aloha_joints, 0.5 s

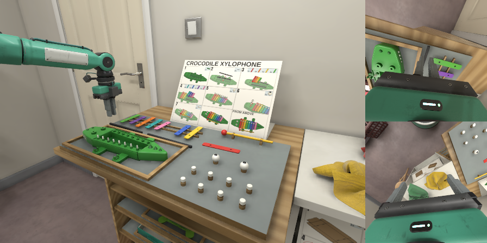R joints 101 37 -86 99 -79 99 -110, 577 -152 280, 0 0 -100, 10 100 0, 110. L joints 95 85 -107 80 93 -79 -74, 485 703 74, -1 0 -100, 93 36 -1, 13. Torso joints 640. Base. Camera 197 -109 336, 60 72 -36, 76 -65 -4
[1.659, 1.485, -1.865, 1.392, 1.618, -1.372, -1.298, 0.12, 1.766, 0.640, -1.493, 1.736, -1.383, 1.734, -1.926, 1.00, 0.640, 0.000, 0.000, 0.000]

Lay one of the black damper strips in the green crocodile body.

[1.632, 1.481, -1.880, 1.381, 1.620, -1.323, -1.416, 0.12, 1.762, 0.641, -1.495, 1.739, -1.387, 1.729, -1.925, 1.00, 0.643, 0.000, 0.000, 0.000]
